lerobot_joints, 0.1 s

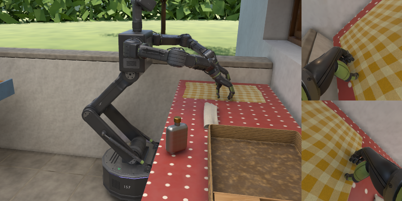R joints 88 32 -104 89 -129 58 -108, 597 -129 15, 2 -1 -100, 100 0 2, 45, tips 15 12 124, 21 72 126, 4 72 125, -12 72 122, -28 75 109. L joints 86 37 -101 91 51 -58 69, 593 162 15, 2 -1 -100, -100 0 -2, 45, tips 14 -13 125, 21 -72 126, 4 -73 125, -12 -72 121, -28 -75 109. Torso joints 342. Base. Camera 461 -1816 565, -18 93 -33, 98 19 1
{"right_j1.pos": 88.0, "right_j2.pos": 31.8, "right_j3.pos": -104.2, "right_j4.pos": 88.5, "right_j5.pos": -129.0, "right_j6.pos": 58.3, "right_j7.pos": -107.6, "right_grip.pos": 47, "right_thumb_x.pos": 14.6, "right_thumb_y.pos": 12.2, "right_thumb_z.pos": 124.5, "right_index_x.pos": 21.1, "right_index_y.pos": 71.8, "right_index_z.pos": 125.6, "right_middle_x.pos": 4.5, "right_middle_y.pos": 72.3, "right_middle_z.pos": 125.4, "right_ring_x.pos": -12.4, "right_ring_y.pos": 71.8, "right_ring_z.pos": 122.0, "right_little_x.pos": -27.7, "right_little_y.pos": 75.0, "right_little_z.pos": 109.1, "left_j1.pos": 85.7, "left_j2.pos": 37.4, "left_j3.pos": -100.7, "left_j4.pos": 90.7, "left_j5.pos": 50.6, "left_j6.pos": -57.7, "left_j7.pos": 68.7, "left_grip.pos": 47, "left_thumb_x.pos": 14.1, "left_thumb_y.pos": -12.8, "left_thumb_z.pos": 124.8, "left_index_x.pos": 21.0, "left_index_y.pos": -71.6, "left_index_z.pos": 125.7, "left_middle_x.pos": 4.1, "left_middle_y.pos": -73.3, "left_middle_z.pos": 125.5, "left_ring_x.pos": -12.2, "left_ring_y.pos": -71.9, "left_ring_z.pos": 121.2, "left_little_x.pos": -27.6, "left_little_y.pos": -75.2, "left_little_z.pos": 109.3, "t1.pos": 342.5, "forward.pos": 0.0, "left.pos": 0.0, "turn_left.pos": 0.0}

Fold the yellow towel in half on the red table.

{"right_j1.pos": 87.4, "right_j2.pos": 31.3, "right_j3.pos": -104.4, "right_j4.pos": 87.6, "right_j5.pos": -129.9, "right_j6.pos": 57.6, "right_j7.pos": -107.4, "right_grip.pos": 30, "right_thumb_x.pos": 14.6, "right_thumb_y.pos": 13.2, "right_thumb_z.pos": 124.5, "right_index_x.pos": 21.1, "right_index_y.pos": 65.9, "right_index_z.pos": 125.6, "right_middle_x.pos": 4.5, "right_middle_y.pos": 67.4, "right_middle_z.pos": 125.4, "right_ring_x.pos": -12.4, "right_ring_y.pos": 65.9, "right_ring_z.pos": 122.0, "right_little_x.pos": -27.8, "right_little_y.pos": 70.0, "right_little_z.pos": 109.1, "left_j1.pos": 85.1, "left_j2.pos": 37.1, "left_j3.pos": -100.8, "left_j4.pos": 89.7, "left_j5.pos": 49.8, "left_j6.pos": -56.9, "left_j7.pos": 68.8, "left_grip.pos": 41, "left_thumb_x.pos": 15.1, "left_thumb_y.pos": -12.5, "left_thumb_z.pos": 124.8, "left_index_x.pos": 21.0, "left_index_y.pos": -65.7, "left_index_z.pos": 125.7, "left_middle_x.pos": 4.1, "left_middle_y.pos": -68.3, "left_middle_z.pos": 125.5, "left_ring_x.pos": -12.2, "left_ring_y.pos": -68.0, "left_ring_z.pos": 121.3, "left_little_x.pos": -27.6, "left_little_y.pos": -70.4, "left_little_z.pos": 109.3, "t1.pos": 342.1, "forward.pos": 0.1, "left.pos": 0.0, "turn_left.pos": 0.0}
